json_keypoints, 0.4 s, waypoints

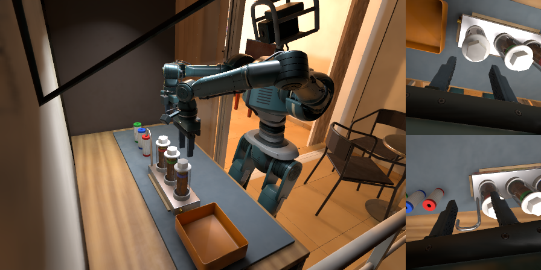R 444 -151 261, -1 1 -100, -13 99 1, 56. L 496 101 257, -1 0 -100, -1 -100 0, 56. Base. Camera 824 744 671, -47 -77 -44, -87 49 7
{"right": {"points": [445.0, -151.2, 380.9, 449.0, -188.2, 260.7, 439.2, -113.0, 261.2]}, "left": {"points": [497.1, 100.3, 376.7, 495.9, 62.8, 256.6, 496.6, 138.5, 256.8]}, "base": [0.0, 0.0, 0.000]}

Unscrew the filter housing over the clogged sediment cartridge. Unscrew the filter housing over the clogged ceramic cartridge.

{"right": {"points": [478.4, -118.0, 377.8, 456.9, -148.4, 257.6, 498.8, -85.2, 258.0]}, "left": {"points": [498.0, 101.4, 375.9, 497.4, 63.7, 255.8, 498.0, 139.5, 256.0]}, "base": [-0.2, 0.0, 0.000]}
